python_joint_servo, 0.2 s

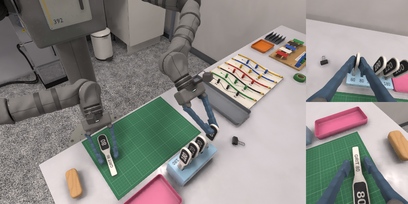R joints 56 35 -89 113 44 -109 -48, 566 -148 20, 72 -18 -67, -24 -97 0, 37. L joints 85 33 -101 91 43 -66 -76, 762 147 159, 85 -1 -53, -2 -100 0, 7. Camera 873 -235 650, -49 46 -74, 65 76 5
right.servo_j([0.982, 0.604, -1.557, 1.980, 0.773, -1.899, -0.838])
right.gripper.move(0.037)
left.servo_j([1.476, 0.570, -1.768, 1.597, 0.743, -1.156, -1.328])
left.gripper.move(0.007)

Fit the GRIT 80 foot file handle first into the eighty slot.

right.servo_j([0.981, 0.603, -1.560, 1.976, 0.768, -1.895, -0.838])
right.gripper.move(0.027)
left.servo_j([1.473, 0.569, -1.769, 1.594, 0.739, -1.154, -1.327])
left.gripper.move(0.028)
